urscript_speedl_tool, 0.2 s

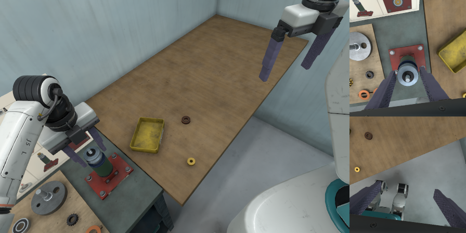R 290 342 428, 0 100 0, 95 0 31, 128. L -275 496 263, 0 100 0, 67 0 75, 58. Base. Camera 658, -4 78 63, 100 6 0

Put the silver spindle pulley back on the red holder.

speedl(in_tool([0.000, 0.000, 0.000, 0.00, 0.00, 0.00]), a=5) # right
rq_move(0) # right
speedl(in_tool([0.000, 0.000, 0.000, 0.00, 0.00, 0.00]), a=5) # left
rq_move(121) # left
set_base([0.000, 0.000, 0.00])
